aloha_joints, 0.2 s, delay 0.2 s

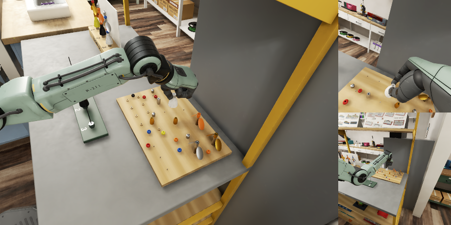R joints 20 34 73 16 -68 -2, 786 -168 107, 10 23 -97, 97 -25 4, 0, tips 20 42 148, 22 69 150, 8 53 81, -13 48 73. Torso joints 720. Base. Camera 408 -552 570, 48 51 -72, 77 -64 6
[0.356, 0.591, 1.268, 0.285, -1.187, -0.033, 0.00, 0.020, 0.042, 0.148, 0.022, 0.069, 0.150, 0.008, 0.053, 0.081, -0.013, 0.048, 0.073, 0.720, 0.000, 0.000, 0.000]

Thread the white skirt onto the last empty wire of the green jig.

[0.345, 0.489, 1.657, 0.250, -1.463, 0.061, 0.00, 0.021, 0.055, 0.144, 0.023, 0.058, 0.146, 0.008, 0.053, 0.077, -0.013, 0.050, 0.069, 0.720, 0.000, 0.000, -0.001]
